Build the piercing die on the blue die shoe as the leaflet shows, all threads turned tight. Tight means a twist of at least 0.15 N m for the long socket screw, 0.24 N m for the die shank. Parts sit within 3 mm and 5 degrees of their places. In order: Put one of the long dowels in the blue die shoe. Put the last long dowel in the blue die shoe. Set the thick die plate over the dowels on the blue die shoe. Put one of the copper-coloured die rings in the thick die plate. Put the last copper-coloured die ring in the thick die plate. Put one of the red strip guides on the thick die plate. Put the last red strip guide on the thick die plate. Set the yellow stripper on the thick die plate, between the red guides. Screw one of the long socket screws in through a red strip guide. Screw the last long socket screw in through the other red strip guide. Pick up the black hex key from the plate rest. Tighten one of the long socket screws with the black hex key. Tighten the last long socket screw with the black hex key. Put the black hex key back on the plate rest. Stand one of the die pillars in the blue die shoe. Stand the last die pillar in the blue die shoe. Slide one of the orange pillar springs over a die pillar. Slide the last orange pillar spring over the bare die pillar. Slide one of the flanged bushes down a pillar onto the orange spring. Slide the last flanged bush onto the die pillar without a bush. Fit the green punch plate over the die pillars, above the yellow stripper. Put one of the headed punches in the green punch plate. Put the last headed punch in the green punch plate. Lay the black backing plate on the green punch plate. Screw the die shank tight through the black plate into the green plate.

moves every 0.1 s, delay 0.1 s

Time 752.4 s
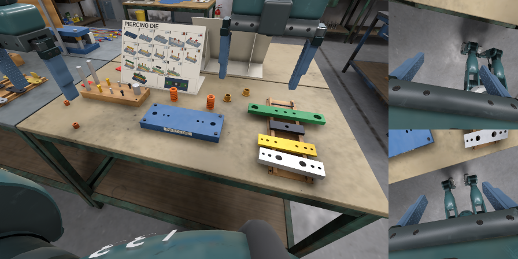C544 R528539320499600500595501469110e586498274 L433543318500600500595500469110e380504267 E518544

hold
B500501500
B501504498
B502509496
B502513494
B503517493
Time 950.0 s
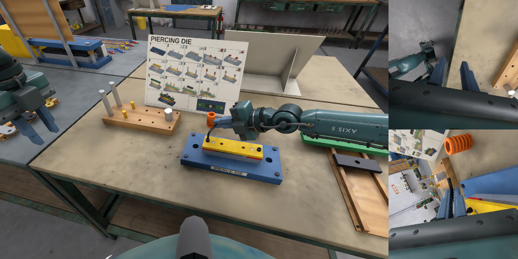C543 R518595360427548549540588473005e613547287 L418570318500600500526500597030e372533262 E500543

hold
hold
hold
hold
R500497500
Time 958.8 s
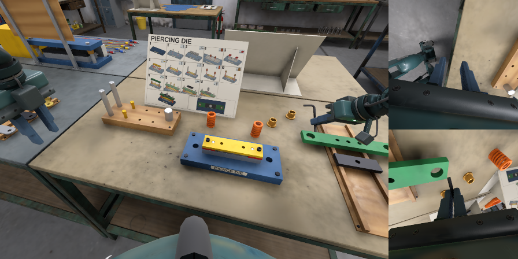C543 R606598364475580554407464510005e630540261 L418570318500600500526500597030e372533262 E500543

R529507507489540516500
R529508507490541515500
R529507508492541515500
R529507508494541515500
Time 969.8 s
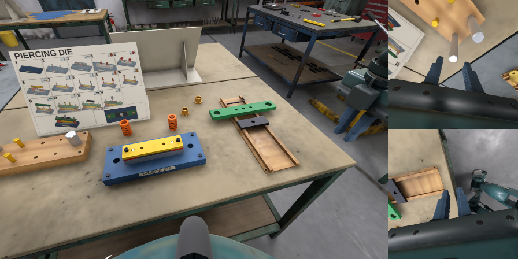C543 R583569318501600500526500403015e629527260 L339579343482597519430501428040e371536262 E500543

hold
hold
L501509500
L501518500501501500500
L501524500
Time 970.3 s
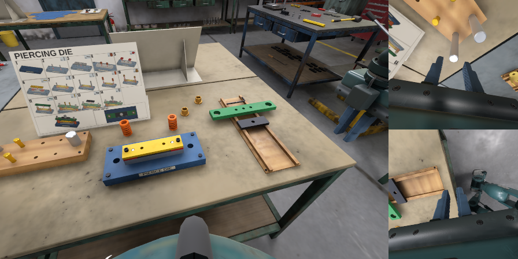C543 R583569318501600500526500403015e629527260 L339582343482597519430501429040e371538261 E500543

L501524501
L500522501
L500518500
L500510500
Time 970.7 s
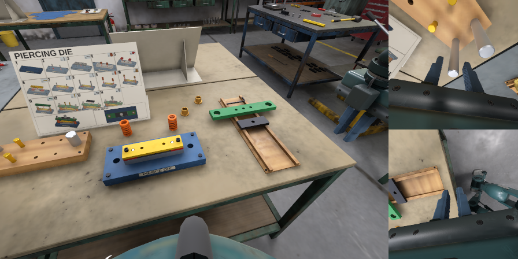C543 R583569318501600500526500403015e629527260 L339591343482596520429502429040e371540260 E500543

hold
L500500500
hold
L500500500500500500460
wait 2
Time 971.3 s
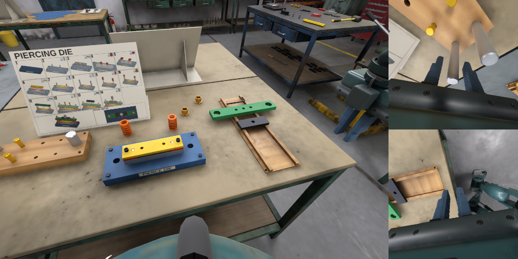C543 R583569318501600500526500403015e629527260 L340593343483596520429502429034e371540260 E500543

hold
hold
hold
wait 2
L500488500
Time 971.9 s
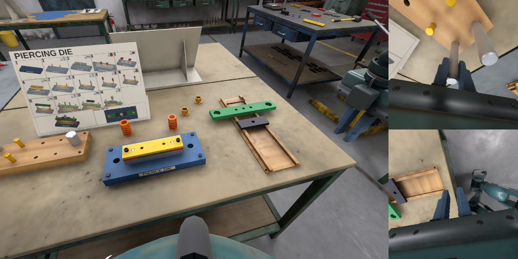C543 R583569318501600500526500403015e629527260 L340593343482596520429502429019e371540260 E500543

L501475500
L505460501500502500500
L513453501499504500500
L528460502498510500500
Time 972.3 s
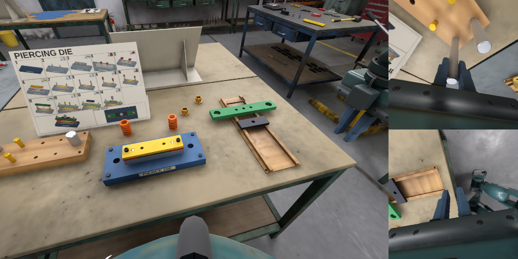C543 R583569318501600500526500403015e629527260 L341582343483597520428502431019e371537261 E500543

L543474502497516500500
L556485502496521499500e500493499
L562491502495523499500
L565494502495525499500
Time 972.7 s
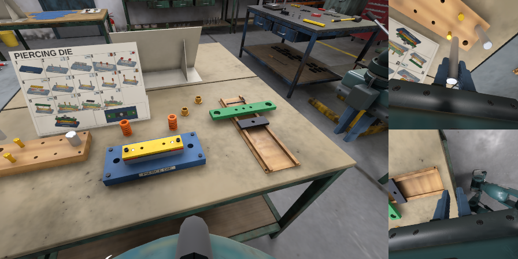C543 R583569318501600500526500403015e629527260 L360572344488597519414499450019e371535261 E500543

L565496502496525499500
L566497502497525498500
L566498502497525498500
L566497502497525498500
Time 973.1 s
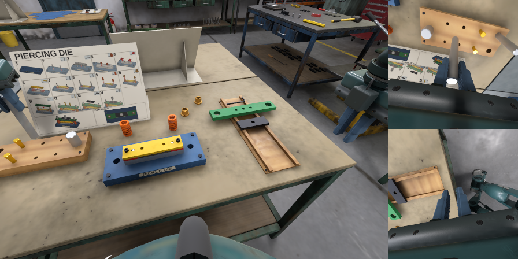C543 R583570318501600500526500403015e629527260 L387571345495598517401498484019e373534266 E500543

L566497502498525498500e511494520
L566498502498525498500
L565498502499525498500
L565499502499525497500
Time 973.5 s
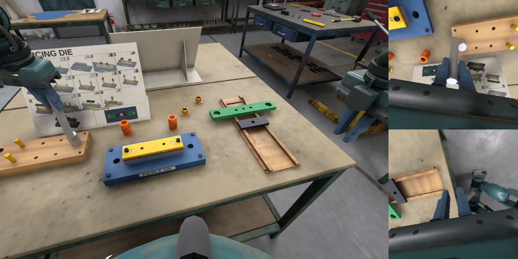C543 R583569318501600500526500403015e629527260 L414570346503599514402500520019e379532275 E500543

L565500502500525497500
L565500502501525497500
L565499502501524497500
L564499502501524497500e529496528
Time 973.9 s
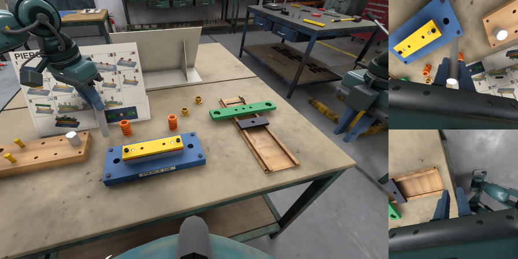C543 R583569318501600500526500403015e629527260 L441570347511599512416503553019e388532287 E500543

L564500503502525497500e531497527
L564499503503525497500e535498527
L565499502503524497500e538500526
L564500501503524497500e539499523
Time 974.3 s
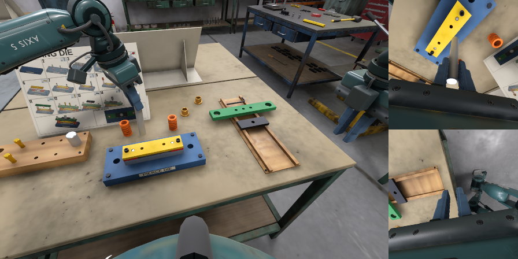C543 R583569318501600500526500403015e629527260 L468570348518598509440504580019e403532299 E500543

L561500501504523497500e540501521
L550501502504519497500e534504516
L539504501503515497500e528504512
L525517501502509498500e515509506
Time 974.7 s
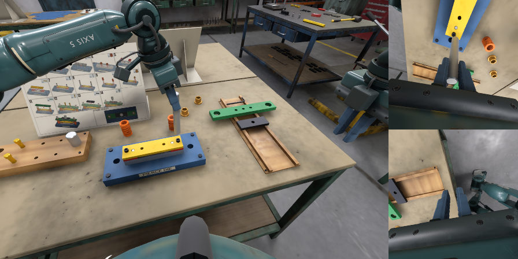C543 R583570318501600500526500403015e629527260 L492571348525597507467501594019e417533306 E500543

L513528500501505499500e508514504
L504531500e501514501
L501524500
L500513500
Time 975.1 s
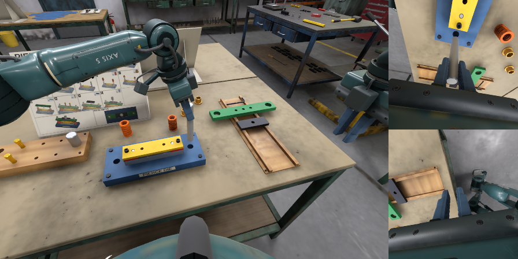C543 R583569318501600500526500403015e629527260 L497582349526596507474501596019e419537306 E500543

hold
hold
hold
L499502500
L498506500
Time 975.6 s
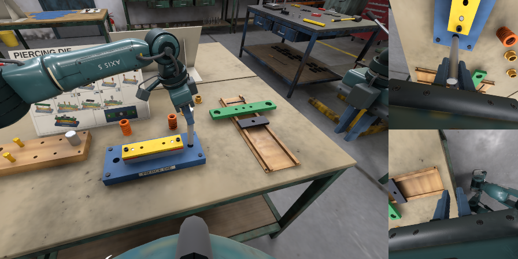C543 R583569318501600500526500403015e629527260 L497583349526596507474501596019e419538307 E500543

L499508500
L500508499500499499500
L500510499
L499512499500500500500
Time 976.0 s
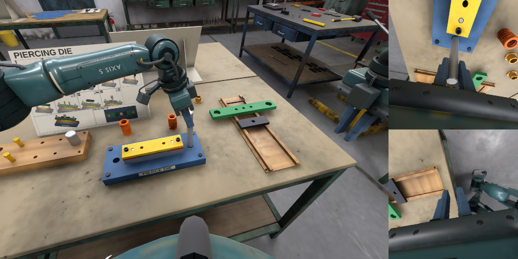C543 R583569318501600500526500403015e629527260 L497588349527596507473501596019e418540306 E500543

L500511500
L500508500
hold
hold
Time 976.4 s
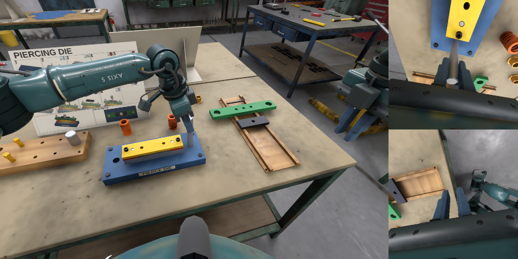C543 R583569318501600500526500403015e629527260 L497591349527596507473501596019e418542306 E500543

hold
L500502500500500500518
hold
L500501500
hold
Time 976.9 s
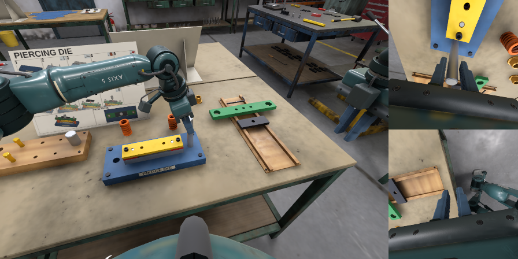C543 R583569318501600500526500403015e629527260 L497592349527596507473501596037e418542306 E500543

hold
hold
hold
hold
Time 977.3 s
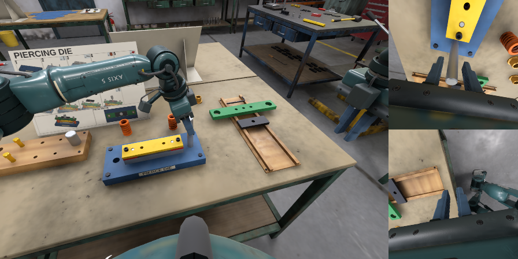C543 R583569318501600500526500403015e629527260 L497592349527596507473501596037e418542306 E500543

L500489500500500500503
L500477500
L500466500
L497463500
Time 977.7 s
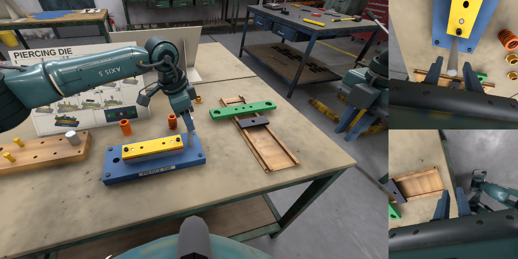C543 R583569318501600500526500403015e629527260 L497584349527596507473500596040e418538306 E500543

L482467498499498501500
L465477496498496502500
L448487493498495502500
L437495492498494503500
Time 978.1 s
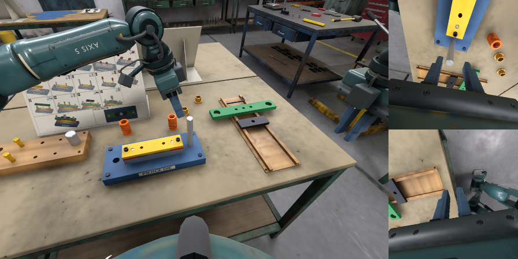C543 R583569318500600500526500403015e629527260 L484573347525597507469501595040e409534302 E500543

L432500491497494503500
L432501491497494503500
L431502490498494503500
L432502490498494503500e463501466
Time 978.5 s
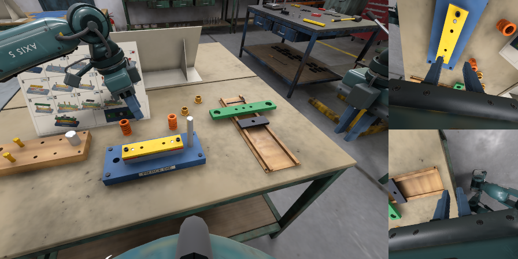C543 R583569318500600500526500403015e629527260 L452573342520598506459503591040e391535290 E500543

L432502490497493503500e468499466
L433502491497493504500
L432503491498494504500
L432502491498494503500
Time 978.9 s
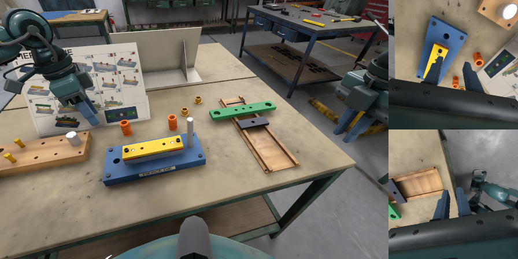C543 R583569318500600500526500403015e629527260 L427575339515599505452503587040e378536275 E500543

L431502491498493503500
L432502491498493504500
L433502491499494504500
L433502490499494504500
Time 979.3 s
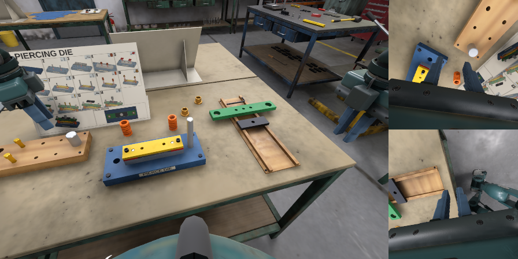C543 R583569318500600500526500403015e629527260 L395576335510599504442503582040e372537263 E500543

L432501491499493504500
L433501491498493504500
L433502491498493503500
L433503491499494503500e499497493
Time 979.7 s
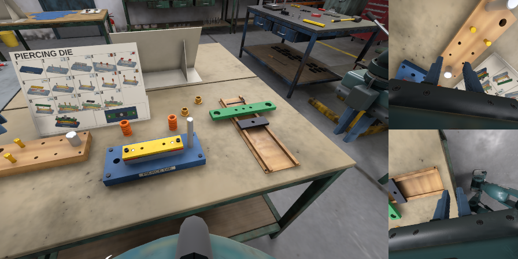C543 R583569318500600500526500403015e629527260 L370576331506600502435502576040e369538257 E500543

L437504491499494504500
L444505493500494504500
L458506495500496503500
L473506497500498502500
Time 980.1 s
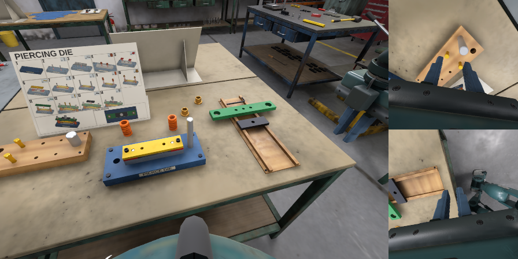C543 R583569318501600500526500403015e629527260 L345579327502600502429500571040e370537257 E500543

L488504500
hold
hold
hold
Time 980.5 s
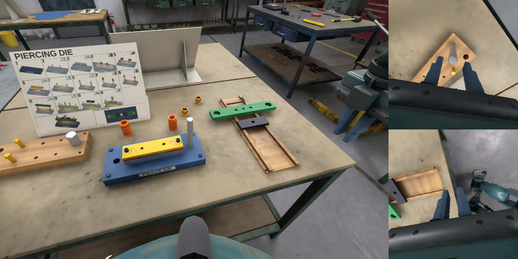C543 R583569318501600500526500403015e629527260 L343580327501600502429500570040e370537258 E500543

L501509501
L502518501500500501500
L501524500
L501524500
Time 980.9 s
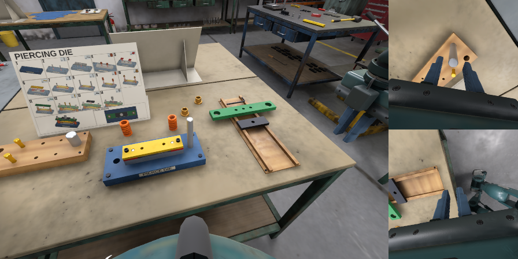C543 R583569318501600500526500403015e629527260 L344586328500600502429499570040e369539257 E500543

L501522500
L500518501
L500510500
L500504500
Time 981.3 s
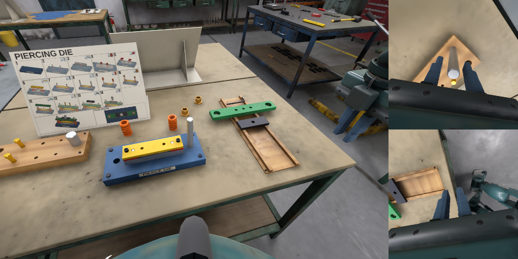C543 R583569318501600500526500403015e629527260 L344593328500600502429499570040e369541257 E500543

hold
hold
L500500501500500500460
hold
hold
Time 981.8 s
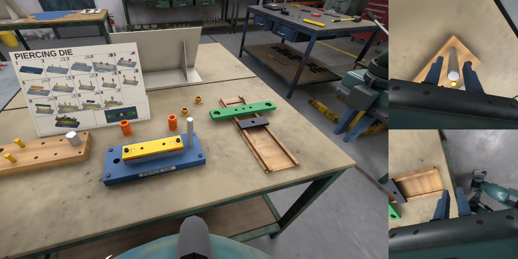C543 R583569318501600500526500403015e629527260 L344593328500600502429499570031e369541257 E500543

hold
hold
hold
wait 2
L500489500
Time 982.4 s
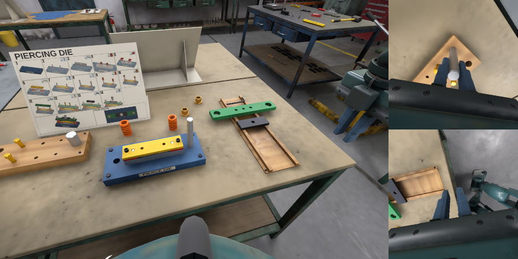C543 R583569318501600500526500403015e629527260 L344593328500600502429499570019e369541257 E500543

L501476500
L504462500500500500500
L509456501500501500500
L522461502500503500500
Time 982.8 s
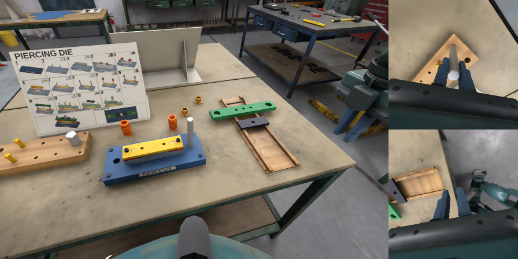C543 R583569318501600500526500403015e629527260 L345580328500600502429499571019e370538257 E500543

L536472502500506500500
L551484503500508500500
L561491503500509500500e500496498
L566495503499510500500
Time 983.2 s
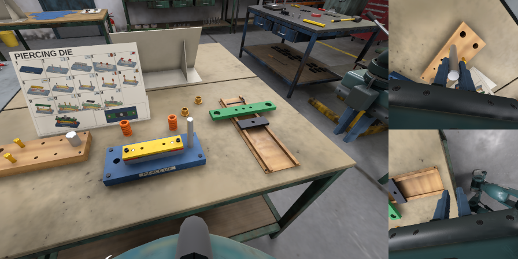C543 R583569318501600500526500403015e629527260 L361573329500600502436499577019e369536256 E500543

L567496503500511499500
L568498504500511499500
L567499504500510499500
L568498504500510500500
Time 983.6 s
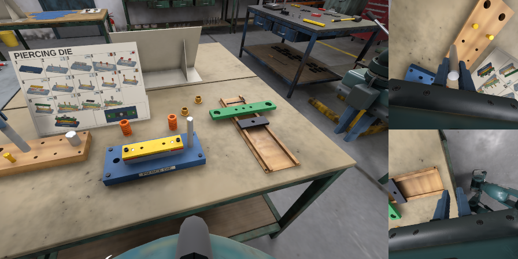C543 R583569318501600500526500403015e629527260 L389571330500600501448499586019e371535261 E500543

L568498504500510500500
L568498504499511499500
L567499504499511499500e519493533
L565503503500510500500
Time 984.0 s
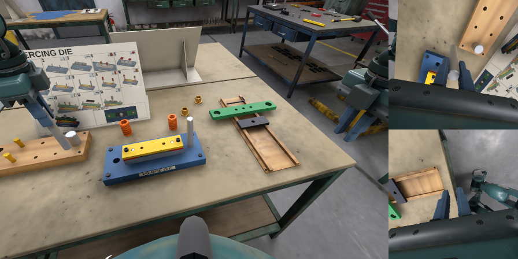C543 R583569318501600500526500403015e629527260 L421571332500600500464500593019e378534274 E500543

L559508503501509500500
L541519502500506499500
L522526501500503499500
L508527500
